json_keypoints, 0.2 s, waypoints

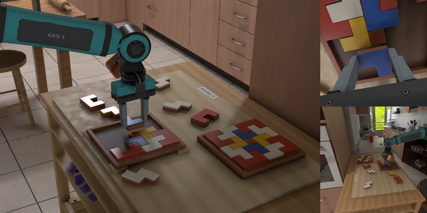R 735 99 64, 0 0 -100, -94 -35 0, 50. Camera 639 -1027 704, 13 87 -47, 99 -15 0
{"arm": {"points": [735.0, 99.7, 183.7, 767.9, 111.4, 63.7, 702.1, 87.0, 63.8]}}

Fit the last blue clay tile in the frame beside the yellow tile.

{"arm": {"points": [734.9, 99.3, 181.9, 764.9, 109.8, 61.9, 704.6, 87.7, 62.0]}}
